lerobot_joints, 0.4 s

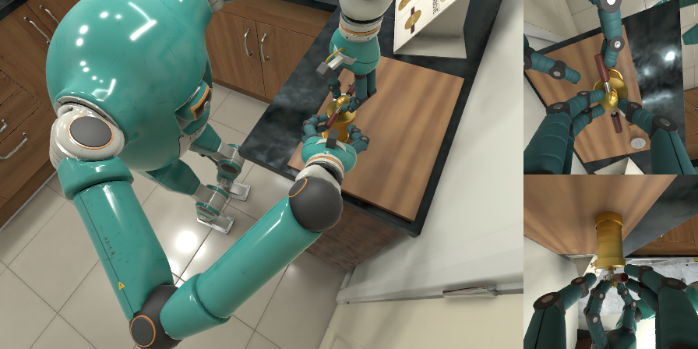R joints 81 60 -30 107 115 -61 -128, 498 -17 959, -4 89 -45, -100 -4 0, 39, tips 0 -29 145, 12 26 146, -12 27 146. L joints 130 50 -68 94 -74 102 -134, 495 45 977, 1 0 -100, -87 50 -1, 16, tips 0 18 145, 12 -17 147, -12 -15 146. Torso joints 344. Base. Camera 519 -352 1407, -25 38 -89, 93 36 -11
{"right_j1.pos": 81.1, "right_j2.pos": 59.7, "right_j3.pos": -30.2, "right_j4.pos": 107.2, "right_j5.pos": 115.3, "right_j6.pos": -61.3, "right_j7.pos": -127.7, "right_grip.pos": 31, "right_thumb_x.pos": 0.0, "right_thumb_y.pos": -29.0, "right_thumb_z.pos": 145.5, "right_index_x.pos": 11.5, "right_index_y.pos": 26.3, "right_index_z.pos": 145.5, "right_middle_x.pos": -11.5, "right_middle_y.pos": 27.5, "right_middle_z.pos": 146.1, "left_j1.pos": 130.0, "left_j2.pos": 49.6, "left_j3.pos": -68.0, "left_j4.pos": 93.7, "left_j5.pos": -74.3, "left_j6.pos": 102.1, "left_j7.pos": -133.9, "left_grip.pos": 13, "left_thumb_x.pos": 0.0, "left_thumb_y.pos": 17.7, "left_thumb_z.pos": 145.3, "left_index_x.pos": 11.5, "left_index_y.pos": -17.0, "left_index_z.pos": 146.8, "left_middle_x.pos": -11.5, "left_middle_y.pos": -14.7, "left_middle_z.pos": 146.2, "t1.pos": 343.6, "forward.pos": 0.0, "left.pos": 0.0, "turn_left.pos": 0.0}

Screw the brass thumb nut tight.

{"right_j1.pos": 79.5, "right_j2.pos": 62.9, "right_j3.pos": -26.7, "right_j4.pos": 106.5, "right_j5.pos": 119.3, "right_j6.pos": -64.3, "right_j7.pos": -130.2, "right_grip.pos": 44, "right_thumb_x.pos": 0.0, "right_thumb_y.pos": -36.4, "right_thumb_z.pos": 145.3, "right_index_x.pos": 11.5, "right_index_y.pos": 36.1, "right_index_z.pos": 146.7, "right_middle_x.pos": -11.5, "right_middle_y.pos": 36.1, "right_middle_z.pos": 146.8, "left_j1.pos": 135.0, "left_j2.pos": 49.9, "left_j3.pos": -70.3, "left_j4.pos": 90.8, "left_j5.pos": -70.6, "left_j6.pos": 102.8, "left_j7.pos": -136.6, "left_grip.pos": 36, "left_thumb_x.pos": 0.0, "left_thumb_y.pos": 36.1, "left_thumb_z.pos": 145.4, "left_index_x.pos": 11.5, "left_index_y.pos": -34.7, "left_index_z.pos": 146.8, "left_middle_x.pos": -11.5, "left_middle_y.pos": -34.3, "left_middle_z.pos": 146.2, "t1.pos": 343.0, "forward.pos": 0.0, "left.pos": -0.2, "turn_left.pos": 0.0}
